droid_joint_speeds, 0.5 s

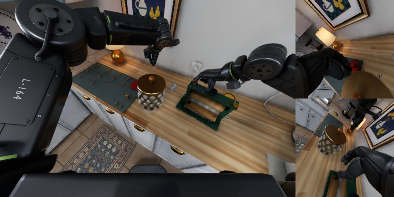R joints 89 79 -76 130 87 -64 18, 435 -228 337, 0 0 -100, 82 58 0, 26, tips 13 20 104, 20 59 105, 5 59 106, -8 34 55, -18 33 50. L joints 115 0 -118 68 85 -71 91, 632 -25 345, 2 -2 -100, -93 -36 -1, 11, tips 13 -25 105, 21 -49 106, 6 -49 106, -8 -36 47, -18 -35 43. Torso joints 909. Base. Head 0 52. Camera 133 5 657, 61 0 -79, 0 -100 0

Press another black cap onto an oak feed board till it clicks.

[0.00, -0.02, 0.00, -0.01, -0.01, -0.01, 0.01, 0.67, 0.000, 0.000, 0.000, 0.000, 0.000, 0.000, 0.000, 0.000, 0.000, 0.000, 0.000, 0.000, 0.000, 0.000, 0.000, 0.00, 0.01, 0.00, 0.00, 0.00, 0.01, -0.01, 1.00, 0.000, 0.000, 0.000, 0.000, 0.000, 0.000, 0.000, 0.000, 0.000, 0.000, 0.000, 0.000, 0.000, 0.000, 0.000, 0.000, -0.091, -0.169, 0.007, 0.00, 0.00]
